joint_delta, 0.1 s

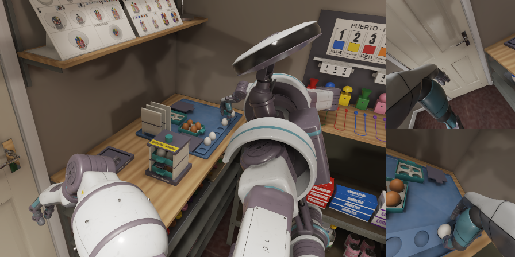R joints -47 53 60 113 46 -56 50, 336 -792 78, -1 -1 -100, 66 -75 0, 32, tips 21 22 154, 22 94 155, 9 54 93. L joints 84 94 -54 133 70 -65 45, 547 417 303, 1 0 -100, -100 -1 -1, 119, tips 22 14 152, 30 -130 154, 6 -130 154. Torso joints 471. Base. Camera 99 837 931, 23 -83 -51, -95 -29 5

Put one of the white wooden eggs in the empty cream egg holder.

R512496473493480520509500t500500500i500500500m500499499 L500501500500500500500500 B500500500
